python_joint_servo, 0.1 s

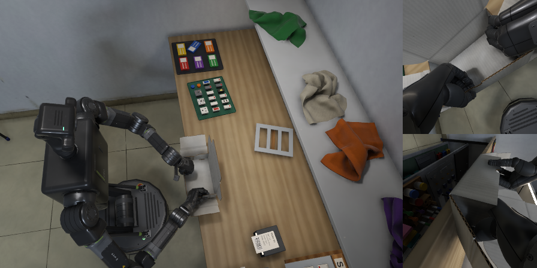R joints 23 40 -54 96 41 -17 -66, 492 -118 832, 83 2 -56, -2 100 0, 0, tips 13 41 124, 21 53 125, 3 52 125, -12 52 121, -28 50 109. L joints 33 14 -56 101 17 -95 56, 400 24 850, -25 0 -97, -97 0 25, 0, tips 16 -42 124, 21 -55 123, 2 -56 126, -12 -55 121, -27 -54 109. Torso joints 376. Base. Camera 363 -472 2234, 11 46 -88, 98 -17 3
right.servo_j([0.401, 0.702, -0.944, 1.682, 0.719, -0.293, -1.155])
right.gripper.move(0.000)
right.move_thumb(0.013, 0.041, 0.124)
right.move_index(0.021, 0.053, 0.125)
right.move_middle(0.003, 0.052, 0.125)
right.move_ring(-0.012, 0.052, 0.121)
right.move_little(-0.028, 0.050, 0.109)
left.servo_j([0.574, 0.253, -0.969, 1.766, 0.296, -1.658, 0.984])
left.gripper.move(0.000)
left.move_thumb(0.016, -0.042, 0.124)
left.move_index(0.021, -0.055, 0.123)
left.move_middle(0.002, -0.056, 0.126)
left.move_ring(-0.012, -0.055, 0.121)
left.move_little(-0.027, -0.054, 0.109)
torso.move(0.376)
base.move(0.000, 0.000, 0.000)

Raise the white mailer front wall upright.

right.servo_j([0.393, 0.695, -0.956, 1.649, 0.711, -0.257, -1.171])
right.move_thumb(0.019, 0.073, 0.107)
right.move_index(0.020, 0.038, 0.118)
right.move_middle(0.005, 0.042, 0.120)
right.move_ring(-0.012, 0.049, 0.120)
right.move_little(-0.028, 0.051, 0.109)
left.servo_j([0.576, 0.250, -0.966, 1.762, 0.298, -1.663, 0.986])
left.move_thumb(0.015, -0.041, 0.124)
left.move_index(0.021, -0.056, 0.123)
left.move_middle(0.000, -0.057, 0.126)
left.move_ring(-0.012, -0.056, 0.121)
left.move_little(-0.027, -0.055, 0.109)
